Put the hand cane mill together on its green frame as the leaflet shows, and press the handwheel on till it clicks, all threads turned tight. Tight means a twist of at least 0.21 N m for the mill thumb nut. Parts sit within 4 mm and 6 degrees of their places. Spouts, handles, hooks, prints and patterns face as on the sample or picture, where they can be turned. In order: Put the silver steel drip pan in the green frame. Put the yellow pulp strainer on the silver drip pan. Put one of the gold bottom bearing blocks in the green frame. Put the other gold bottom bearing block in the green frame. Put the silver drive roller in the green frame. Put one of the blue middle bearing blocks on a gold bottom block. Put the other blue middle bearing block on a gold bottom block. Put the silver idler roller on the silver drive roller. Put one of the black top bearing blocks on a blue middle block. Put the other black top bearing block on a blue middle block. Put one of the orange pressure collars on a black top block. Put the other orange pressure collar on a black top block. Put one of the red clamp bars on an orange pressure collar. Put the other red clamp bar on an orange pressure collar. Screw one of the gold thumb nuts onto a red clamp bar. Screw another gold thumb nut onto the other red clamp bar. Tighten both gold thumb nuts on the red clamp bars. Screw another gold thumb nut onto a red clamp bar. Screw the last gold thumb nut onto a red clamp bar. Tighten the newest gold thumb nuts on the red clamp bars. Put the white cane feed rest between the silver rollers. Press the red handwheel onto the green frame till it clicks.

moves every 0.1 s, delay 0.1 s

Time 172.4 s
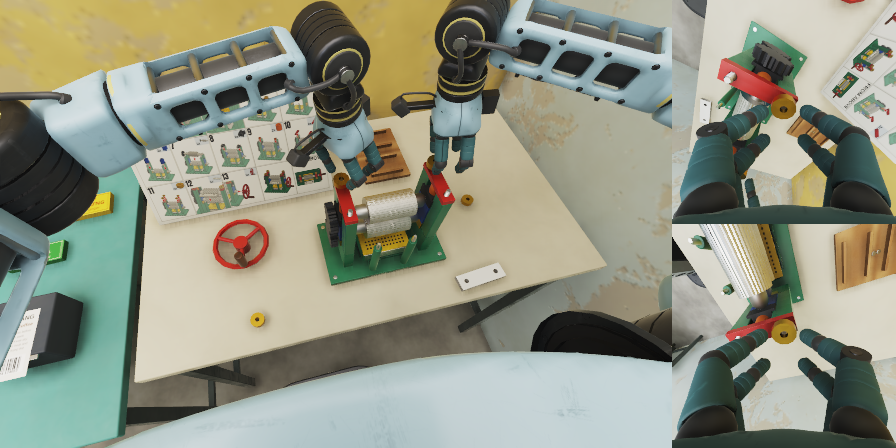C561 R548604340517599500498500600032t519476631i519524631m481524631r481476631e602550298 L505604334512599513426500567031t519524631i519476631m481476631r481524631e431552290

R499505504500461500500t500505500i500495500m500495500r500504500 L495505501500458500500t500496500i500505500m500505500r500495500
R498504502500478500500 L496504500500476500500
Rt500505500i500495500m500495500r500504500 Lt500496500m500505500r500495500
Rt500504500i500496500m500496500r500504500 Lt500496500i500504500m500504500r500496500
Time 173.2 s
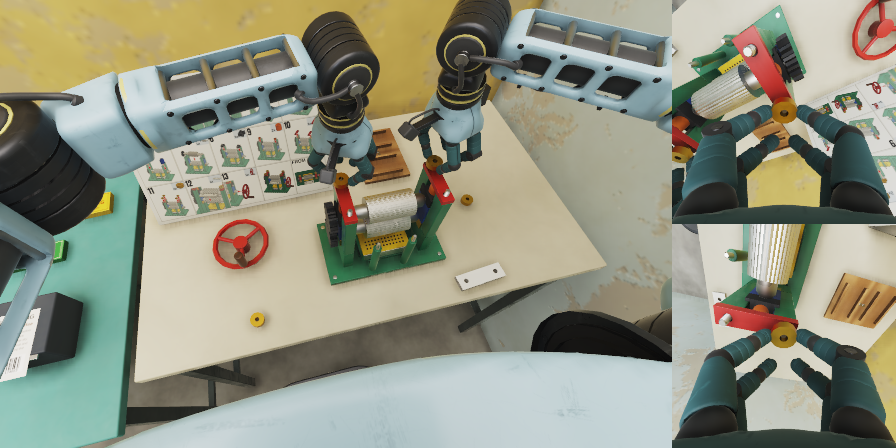C561 R547606342515599507456500590021t519481631i519519631m481513629r481486629e603551297 L503606335504599516404500526021t519519631i519482631m481491628r481510628e433552291

R500499494500536500500t500516494i500477490m500487494r500513494 L504500496500536500500t499485494i500523490m500511495r500489495
R500499492500554500500m500491496 L505500494500554500500t499485495m500510496r500490496
R499499490500567500500e495500505 L506500493500567499500
R497499489500574500500e496499504 L505499491500574499500
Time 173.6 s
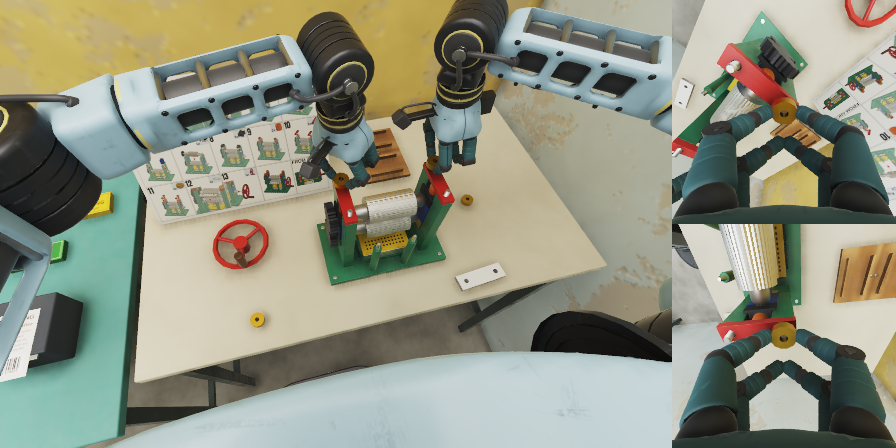C561 R548606340517599500496500600020t519482631i519518631m481505626r481494626e602551298 L505606334511599513423500564020t518518630i519482630m481494627r481506627e432553290

R495499489500577499500 L503499490500577499500
R493499490500578499500 L502500489500578500500
R492499492500578500500 L499500489500578500500
R490499494500578500500 L497500489500578499500
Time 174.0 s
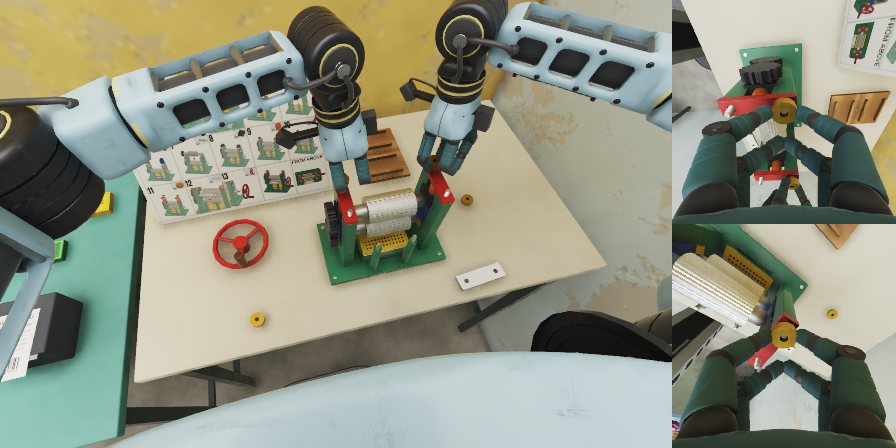C561 R547606337513599489566500575020t519482631i519518631m481505626r481494626e601551299 L506606332517599502488500599020t518518630i519482630m481494627r481506627e432554290

R490499496500578500500 L495499490500578499500
R489499498500578500500e505499495 L493499491500578499500
R489499500500578500500t500515495m500492497r500508497 L492500492500578499500
R490499503500578500500 L490500494500578499500
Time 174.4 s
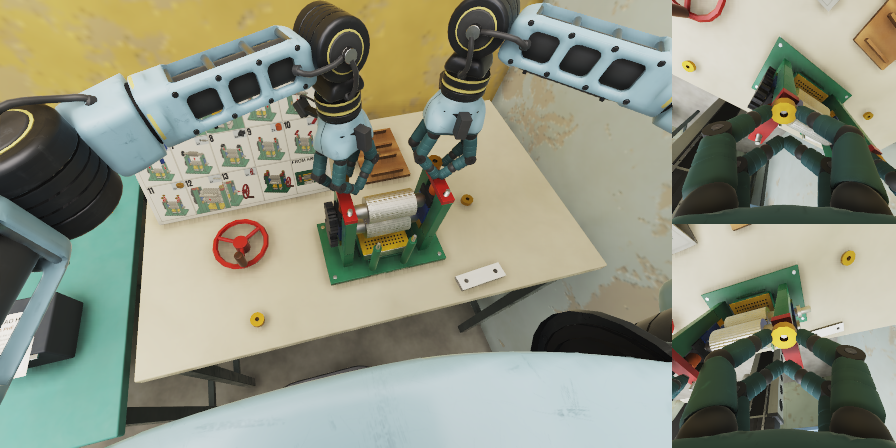C561 R543606336498599483599500485020t519482631i519518631m481505626r481494626e603553297 L505606328511598486576500564020t518518630i519482631m481494627r481506627e436554291

R491499504500578500500 L490500496500578499500
R492499506500578500500t500513495i500480492m500494497r500506497 L489500498501578500500
R494500507500578500500t500511496i500482493m500496498r500504498 L490500501500578500500
R496500508500578500500t500510497i500484494m500498499r500502499 L490499503500578500500t501487496i499523491m500509496r500491496
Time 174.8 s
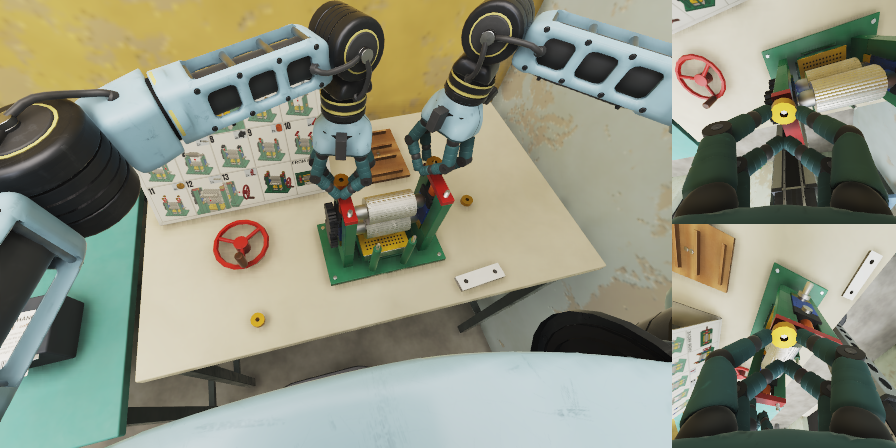C561 R540607338486599491551500414020t519482631i519519631m481505627r481493627e606553294 L501606327497599483598500482020t518518630i519482631m481494627r481506627e441553291

R499499509500578501500t500509497i500485495m500500499r500501500 L491500505500578500500
R501499509500578501500i500486495r500501500e506496494 L493500506500578499500t501487495i499522491
R503499508500578501500r500501500 L495500508500578500500t500487495i499521491m500508496r500492496
R505500507500578500500m500499500 L497500509500578500500t500488496i499519492m500506497r500494497
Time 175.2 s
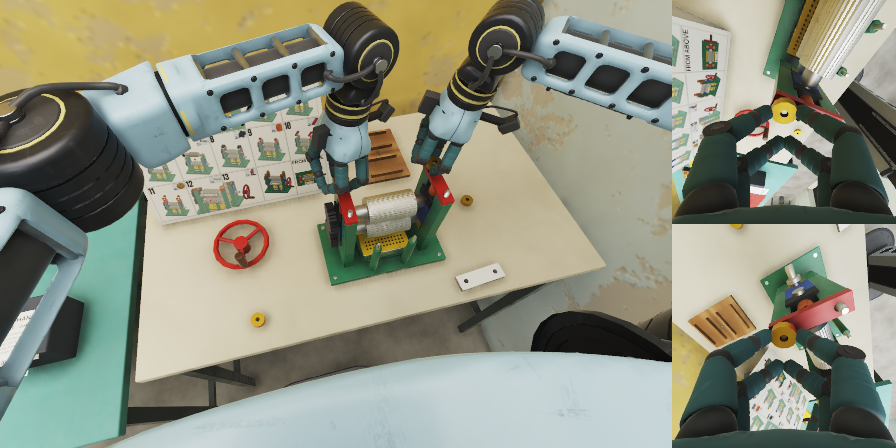C561 R539607342483599504477500403020t519482631i519519631m481507627r481493628e608553291 L499606329486599490558500418020t519518631i519482631m481494627r481506627e443551291

R506500505500578500500i500485495m500498500r500502499 L499500509500578500500t500489496i499519493
R507500504500578500500 L501500509500578500500i499518493m500505497r500495497
R507499502500571500500 L503500507500572500500i499518493
R507499500500560500500 L503500505500560500500i499518493
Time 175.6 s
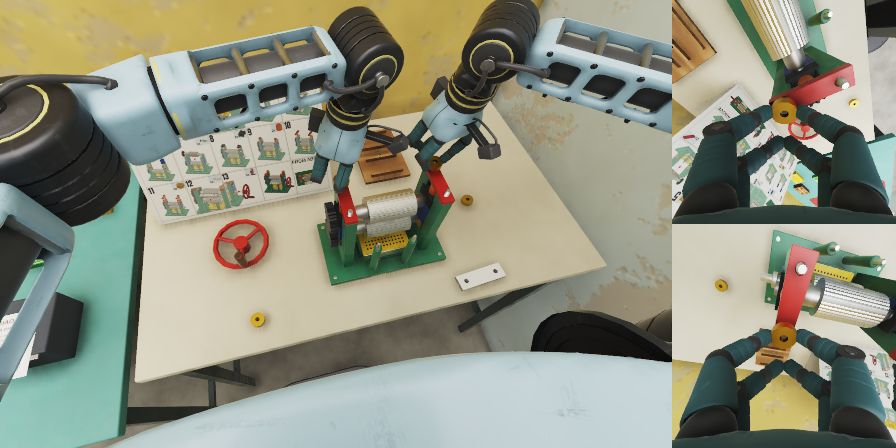C561 R542606344494599516406500466020t518482631i519518631m481507627r481493628e608552292 L498606333484598506463500407020t519519631i519482631m481494627r481506627e441548291

R505499499500543500500i499487495m500499499r500501499 L503500503500542500500t500487496i499520492m500507497r500493497
L502500501500524500500t500486495i499521491m500508496r500492496
Rt500509498i499487496m500500499r500500499 Li499522491m500509496r500491496
R500499499501503500500t500509497i499486495m500499500r500501500 Li499522491
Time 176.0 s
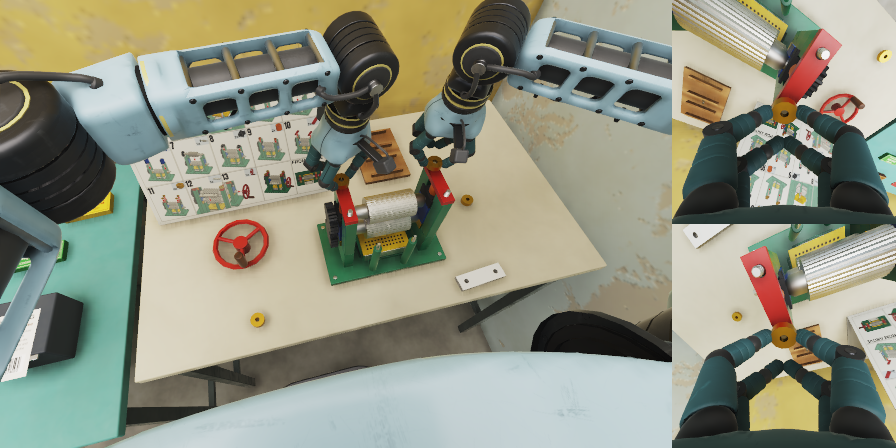C561 R544606344502599517401500512021t518482631i519519631m481507627r481492627e607552293 L499606334488598513425500433020t519519631i519482631m481494627r481506627e439547291

Rt500511496i499484494m500497499r500503499 Li499521491m500508496r500492496
Ri499484494 Lt500487495i499521491
Rt500508497i499488496m500498499r500502499 Lt500490496i499516494m500506497r500494497
Rt500502500i500496499m500499500r500501500 L499499498t500497499i500505498m500502499r500498499
R499498499t500499500i500501500m500502500r500498500 Lt500501500i500499500m500499500r500501500
Rt500497500i500503500m500504500r500496500 L499498498t500503500i500497500m500497500r500503500
R499497499500498500500t500495500i500505500m500506500r500494500 L499497499500498500500t500505500i500496500m500495500r500505500
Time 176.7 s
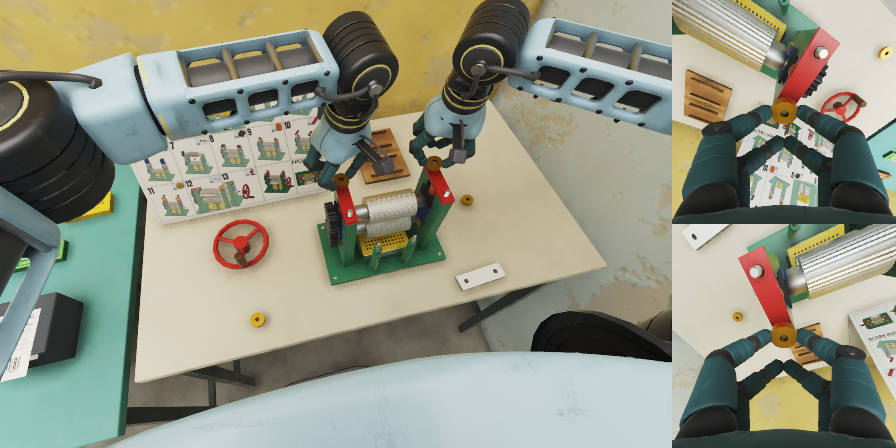C561 R544606345502598517401500513022t518481631i519519631m481506627r481492627e607552293 L499606334488598513424500434022t519519631i519481631m481494627r481507627e438547291

R497494498500488500500t500494500i500506500m500512502r500489502e501494500 L498494498500488500500t500506500i500495500m500488502r500512502
R496492498500475500500t500497500i500503500m500512503r500489503 L497493496500475500500t500502500i500497500m500487503r500512503
R493493497500456500500m500510503r500491503 L496494493501456500500m500489503r500511503
R492496496500440500500t500501500i500499500m500507502r500494502 L496496491501441500500m500493502r500507502
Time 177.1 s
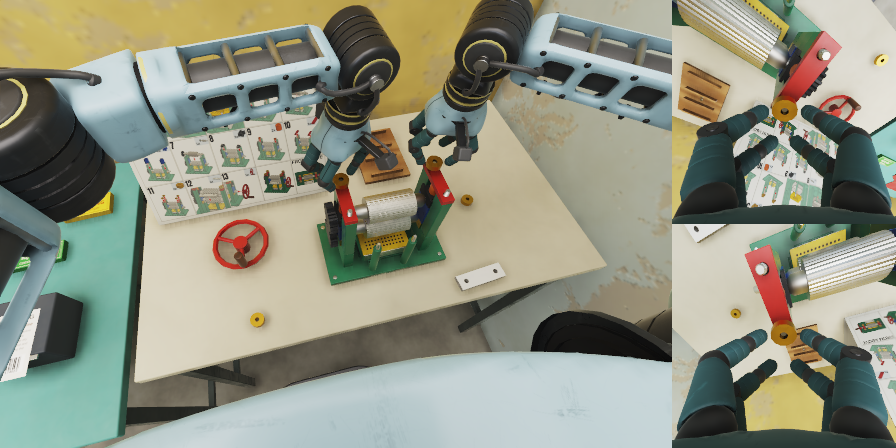C561 R543605345500598517400500502034t518475631i519525631m481517629r481483629e607551293 L499605334487599511432500426033t519525631i519476631m481484629r481516629e439547291

R491498495500430500500 L497498490501431500500m500496501
R492499494500425500500 L498499489500427500500
R493499492500424500500 L500499489500425500500
R494499491500423500500r500499500 L502499489500425500500m500499500r500501500e506509501
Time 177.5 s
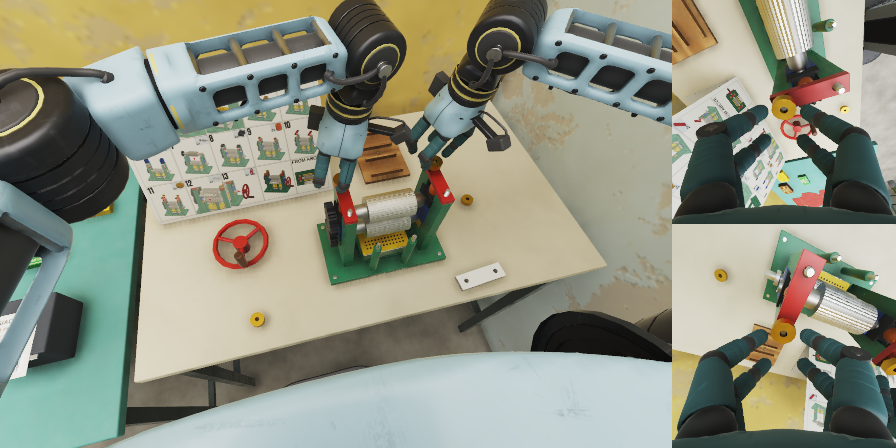C561 R541604343489599513424500435032t518476631i519524631m481523631r481477631e608551291 L498604331483599501497500400032t519524631i519476631m481477631r481523631e442547291

R496499490501423500500 L504499491500425500500e504511500
R498499489500423501500 L505499491500425500500
R500499489500424501500 L506500493500425500500
R502499489500424501500e492500509 L507500495500425501500
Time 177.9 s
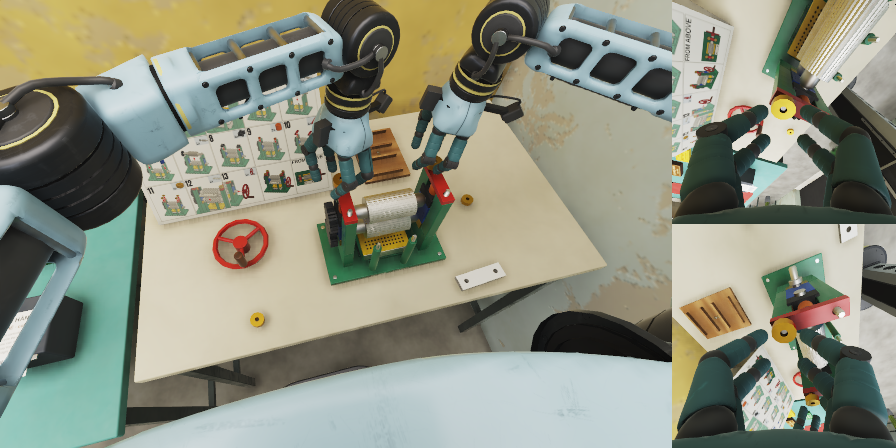C561 R539604340483599500501500400032t518476631i519524631m481523631r481476631e608552292 L500603328489599487573500432032t519524631i519476631m481477631r481524631e443550291

R504499490500424500500e490498511 L508500497500425500500
R506499491500423500500 L509499499500425500500
R507500493500423500500 L508500500500425500500
R508500495500423500500 L508499502499425500500
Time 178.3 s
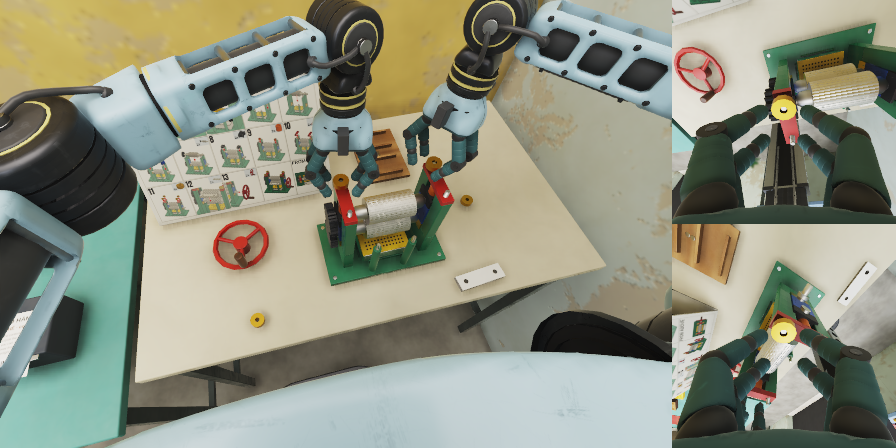C561 R541604337489598486577500436032t518476631i519524631m481523631r481476631e605552295 L503604327502599483599500511032t519524631i519476631m481476631r481524631e439553291

R509499497500423500500 L506499504499425500500
R509499499500424500500 L505499506500425500500
R509499502500424500500e493496507 L504499507500425500500
R508499503500424500500 L502500507500425500500
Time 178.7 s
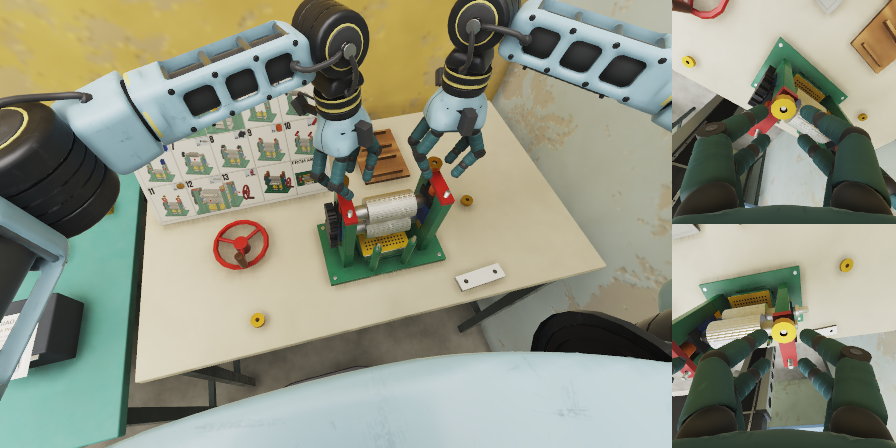C561 R544604336503598483598500517032t518476631i519524631m481523631r481476631e602552298 L506604329514599490557500582032t519524631i519476631m481476631r481524631e435554290

R507500505500424500500 L500500508500425500500
R505501506500425500500 L498502508500426500500
R503504506500435500500 L497504506500436499500
R501506505500449500500t500505500i500495500m500496500r500505500 L497506504500450499500t500496500i500505500m500504500r500496500
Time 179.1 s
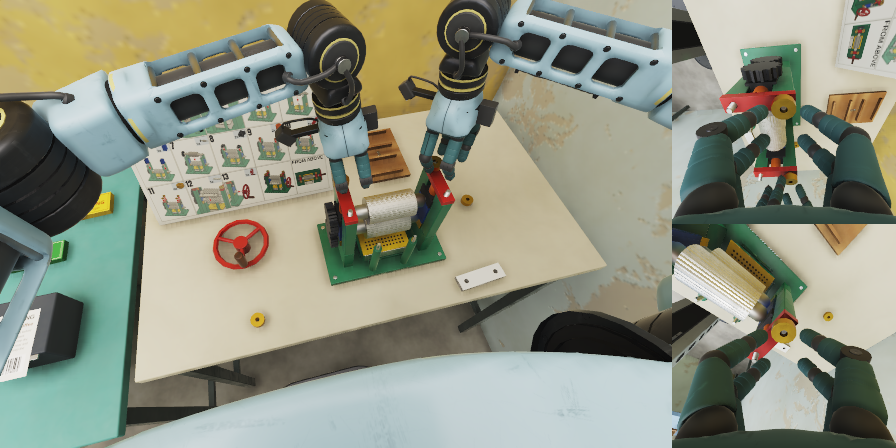C561 R547604338514599490560500580032t518476631i519524631m481523631r481476631e602551299 L506604332517599502487500599032t519524631i519476631m481476631r481524631e432553290

R500505503500468500500 L497505502500469500500
R500504501t500506500i500495500 L498503500500484500500t500496500m500504500r500496500
Rt500504500i500496500m500496500r500504500 Lt500496500i500504500m500504500r500496500
Rt500503499i500495499r500503499 Lt500499500i500499500r500496500
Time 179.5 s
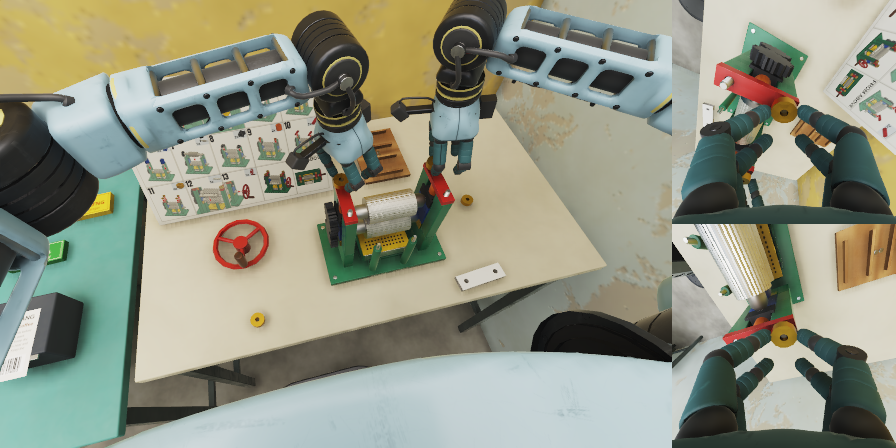C561 R548606340517599499507500600024t518480631i519520631m481520631r481481631e602552298 L506606334513599511436500577025t519521631i519480631m481480631r481520631e431553290

Rt500508496i500487495m500489496r500511496 Lt500496499i500508498m500507498r500493498
R499500499500502500500t500514494i500479491m500482493r500518492 L500500499500502500500t500490497i500517494m500514495r500486495
R499499497500512500500t500515494i500477490m500482492r500518492 L500500498500512500500t500486494i500523490m500519491r500481491
R498499495500526499500t500515494i500477490r500513494 L501500496500525500500m500515493r500485493
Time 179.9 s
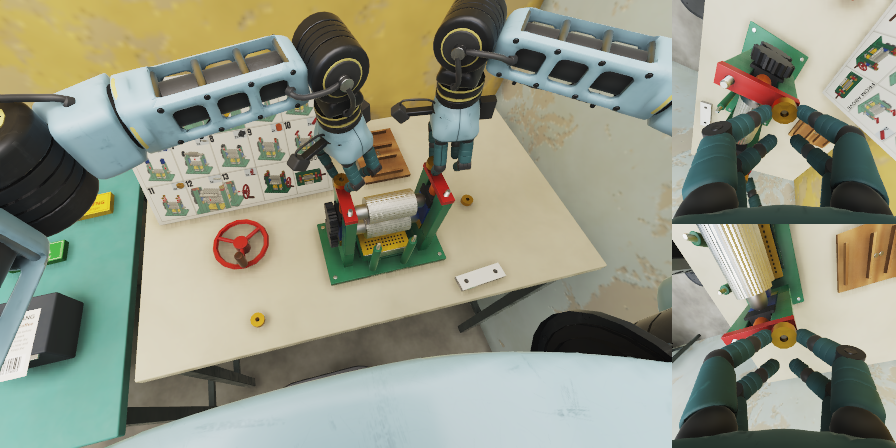C561 R548606340517599499507500600021t518482630i519519631m481510628r481490628e602552298 L506606334513599511436500576022t519519631i519481631m481487629r481513629e431553290

R497499493500545499500m500492496r500508496 L501500494500543500500t500485494i500524490m500510495r500490495
R496499492500560500500 L501500491500558499500m500509496r500491496
R494499491500570500500t500515495r500508497e499500501 L500499490500568499500t499485495
R492499492500574500500e501500499 L499499489501573499500
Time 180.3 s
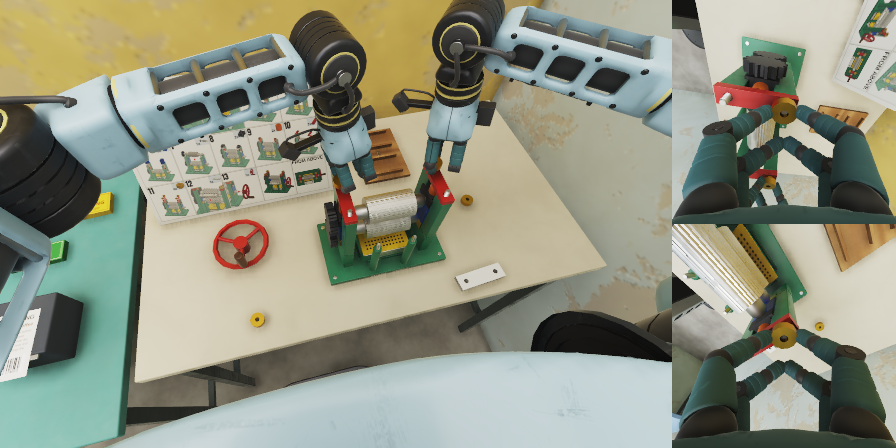C561 R547606338515598492547500588020t518482630i519518631m481506626r481495626e601552299 L506606332516599505471500596020t519518630i519482631m481494626r481506626e431553290

R491499494500576500500e502500498 L497500489501574499500
R490499495500576500500e504502496 L496500490501574499500
R490499497500577500500e505500495 L494500491500574500500
R490499499500577500500 L493500492500574500500
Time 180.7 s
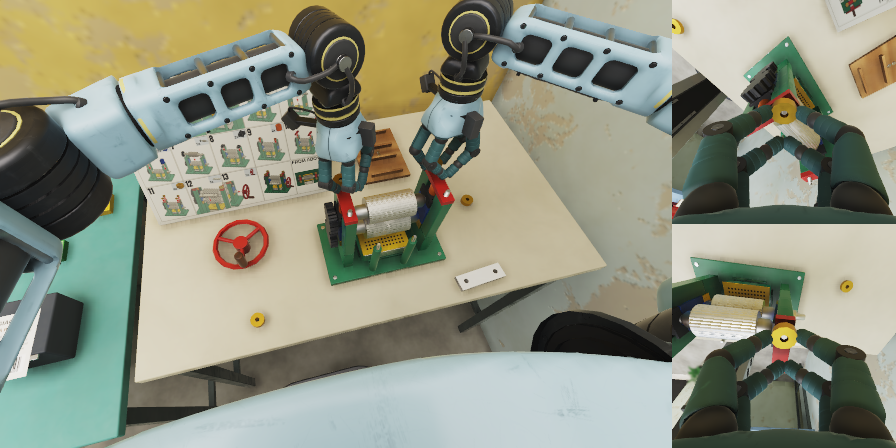C561 R544606336504599483597500524020t518482630i519519631m481506626r481495626e602553298 L506606329515598491550500586020t518518630i519482631m481494626r481506626e434554290

R490499502500577500500t501514495i500478491m500493497r500507497 L491500494500574500500
R491499503500576500500 L490500496500574499500
R492499505500576500500t501513495i500479491m500494497r500506497 L490499498500575499500
R494499507500576500500m500494497r500505497 L490499500500575499500
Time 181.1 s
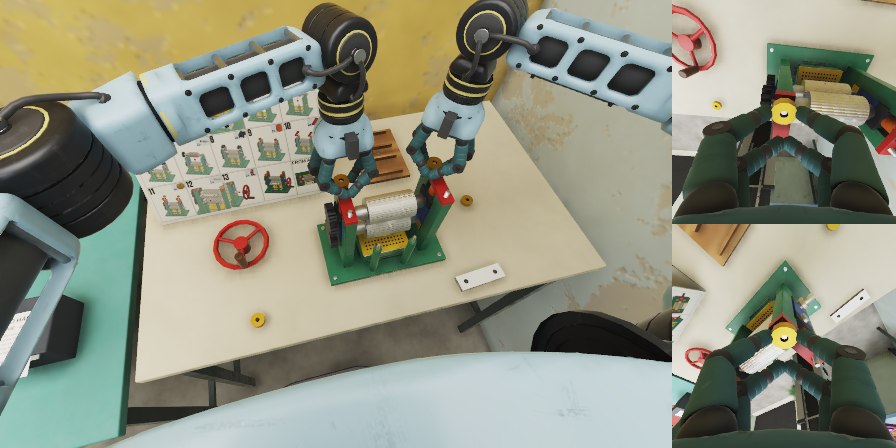C561 R541607337490599486581500441020t519482631i519519631m481507627r481495627e605553295 L503607327503598483598500520020t518518630i519482631m481494626r481506626e439553291

R496499508500576500500i500480492m500495497 L490500502500574500500
R498499508500577500500t500512496m500495498 L491500503500574500500
R500499508500577500500e506497494 L493500505500574500500
R501499508500575501500t500513495i500479491m500494497r500506497e503495497 L494500506500572500500
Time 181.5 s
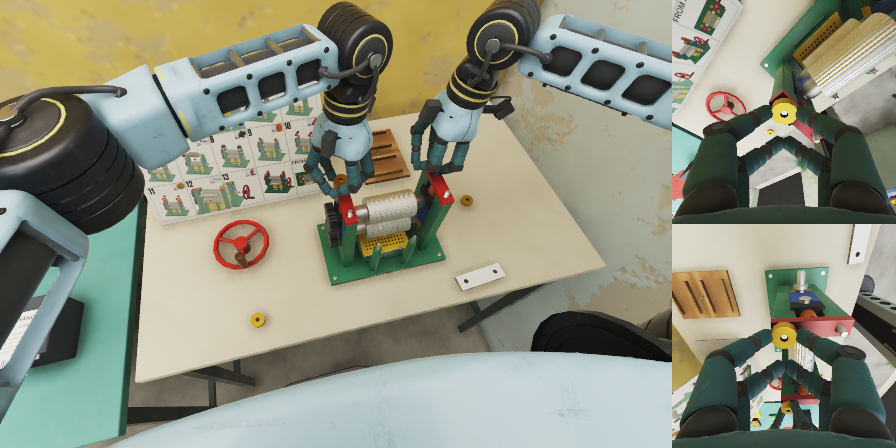C561 R539607340483599499507500400020t519482631i519519631m481507627r481495626e608553292 L500607328490598486580500440020t518518630i519482631m481494626r481506626e443551291

R502499506500564501500e500498499 L496500506500563500500
R502499504500551501500e500500500 L497499505500550500500
R502499502500532500500e498500502 L498500503500531500500
R501499500500517500500t501515495i500478491m500492497r500507497
